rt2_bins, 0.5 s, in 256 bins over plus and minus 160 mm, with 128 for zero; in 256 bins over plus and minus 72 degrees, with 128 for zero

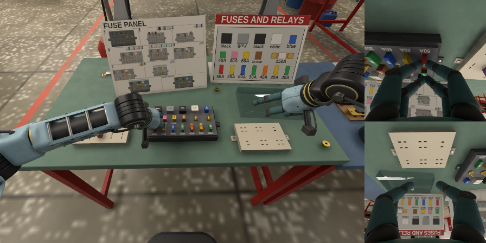R 473 -296 170, 50 1 -86, -2 100 0, 41, tips 18 -29 131, 19 29 131, -19 66 131, -19 -66 131. L 502 106 63, 51 -6 -86, 0 100 -7, 2, tips 18 7 129, 19 -11 130, -19 -4 130, -19 5 130. Base. Head 0 52. Camera 126 -1 542, 62 0 -78, 0 -100 0

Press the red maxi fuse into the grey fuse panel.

0 128 128 128 128 128 128 161 128 128 128 128 128 128 128 128 128 128 128 128 128 128 132 128 128 128 255 128 127 126 128 127 130 128 128 128 128 128 128 128 128 128 128 128
